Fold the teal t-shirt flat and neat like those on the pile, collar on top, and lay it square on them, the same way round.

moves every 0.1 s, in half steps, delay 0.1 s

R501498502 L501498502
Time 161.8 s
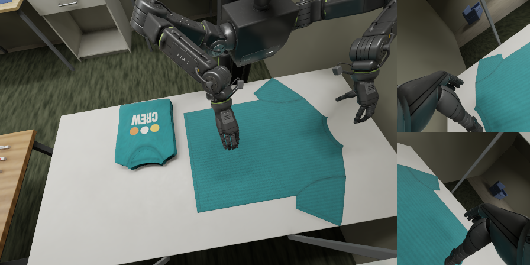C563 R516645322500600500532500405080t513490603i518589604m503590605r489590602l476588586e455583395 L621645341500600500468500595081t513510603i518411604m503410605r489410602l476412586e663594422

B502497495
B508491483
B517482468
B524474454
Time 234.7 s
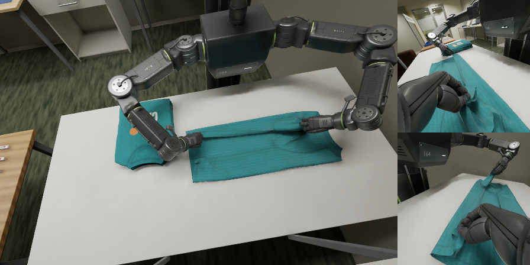C563 R480690344491583556599500515000t515542601i518551607m505547606r490541603l477542591e416633369 L600677346493589544599502511000t509457600i518456605m506450607r489460602l477458592e650623396

R501516491504500500500 L506538481503504503500e480506463
R501516491504500500500 L504538483503504501500e480510465
R500512494 L502526489e485504476
hold
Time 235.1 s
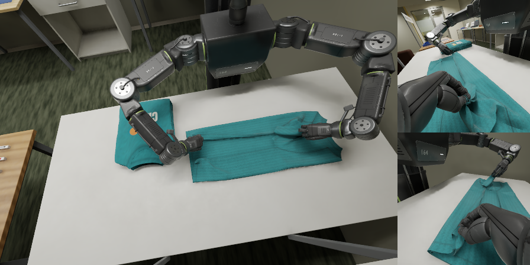C563 R480693342491580559599501515000t515542601i518551607m505547606r490541603l477542591e419634366 L601683343493588547600504508000t509457600i518456605m506450607r489460602l477458592e647624390

hold
hold
hold
hold
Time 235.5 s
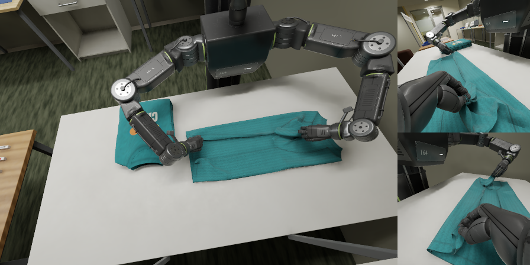C563 R480694342491580559599501515000t515542601i518551607m505547606r490541603l477542591e419635365 L601684342493588546600503508000t509457600i518456605m506450607r489460602l477458592e646624389

R501502502 L502510493
R501504502 L504520483
R501504502502500499500 L505528479e480506469
R500504500 L505528479e478502470
R500504500 L504524482e478500470
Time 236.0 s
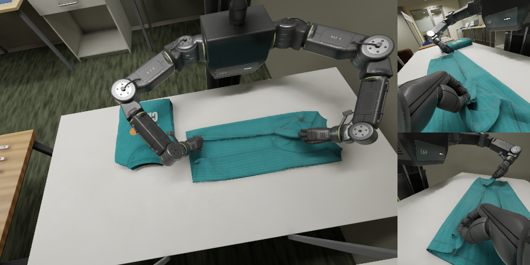C563 R480694342491580559599501515000t515542601i518551607m505547606r490541603l477542591e419635365 L601687340493588547600504508000t509457600i518456605m506450607r489460602l477458592e644625386

R501504502 L504520483
R501502502 L503514486
Rt503527481 L504510492500500500500t508474482
Rt502520488i499478490m499491495r500502500l499502501 Lt507482489i498515492m498512493r500498500l500498500
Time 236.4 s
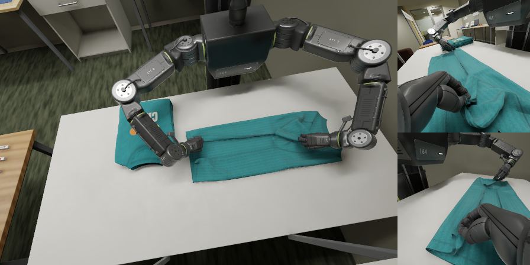C563 R480695341491580559599500515000t515542601i518551607m505547606r490541603l477542591e420635364 L602691336493588547600504508000t509457600i518456605m506450607r489460602l477458592e641626382

Rt499503499i499488496m499497498r500506500l499505501 L500502500t504498500i499504498m498506496r500494500l500497499
Rt498490503i500496498m499501499r500507500l500506500 Lt503511504i499497500m498502498r500493500l500494500
Rt498488504i501496499m499502500r500507500l500505500 Lt504514505i499495501r500493500
Rt498487503i501496498r500504500l500505500 L501498502t506516506i499495501l500494500
